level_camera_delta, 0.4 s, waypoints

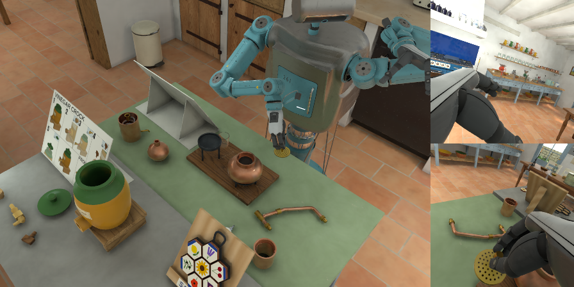R 261 990 991, 33 93 -12, -35 0 -94, 7, tips 15 36 124, 21 59 125, 4 57 126. L 517 580 813, -54 40 -74, -72 25 65, 96, tips 15 12 123, 21 -106 124, 4 -106 125. Base. Camera 1184, 0 71 71, 100 0 0

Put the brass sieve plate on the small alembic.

R416456476499526500493t500508498i499495498m500496498 L500500500 B500500500
